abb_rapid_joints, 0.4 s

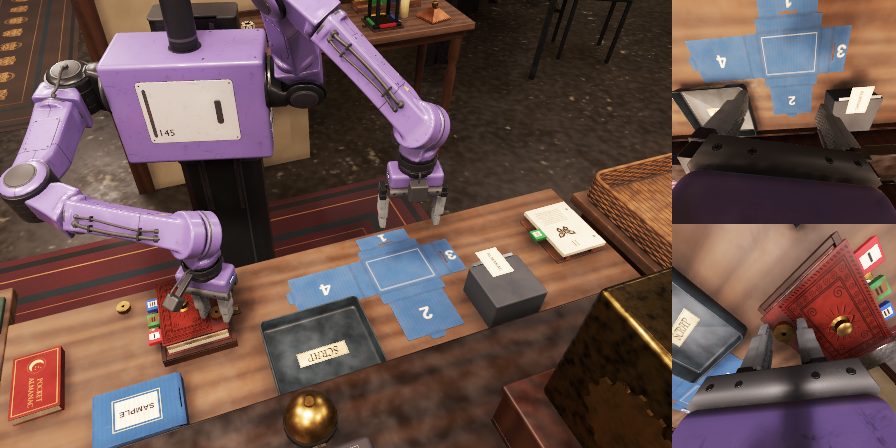R joints 80 7 95 78 43 111 51, 496 54 78, 0 1 -100, -29 -96 -1, 36. L joints 155 -11 -41 116 47 -64 -37, 392 437 202, 0 0 -100, 0 100 0, 94. Torso joints 711. Base. Camera 1093 243 869, -72 5 -69, 7 100 0
T_ROB_R: MoveAbsJ [79.9,7.2,95.0,78.5,43.3,111.1,51.3], vmax, fine, tool0;
T_ROB_R: g_MoveTo 36.0;
T_ROB_L: MoveAbsJ [155.0,-10.7,-41.2,116.2,47.2,-64.0,-37.1], vmax, fine, tool0;
T_ROB_L: g_MoveTo 94.0;
Set_torso [711.4];
Set_base [0.0,0.0,0.0];

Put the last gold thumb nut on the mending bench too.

T_ROB_R: MoveAbsJ [84.0,7.0,90.7,78.0,49.9,107.5,16.2], vmax, fine, tool0;
T_ROB_R: g_MoveTo 0.0;
T_ROB_L: MoveAbsJ [155.4,-10.9,-41.4,115.9,47.1,-64.8,-36.7], vmax, fine, tool0;
Set_torso [707.5];
Set_base [-0.1,0.0,0.0];
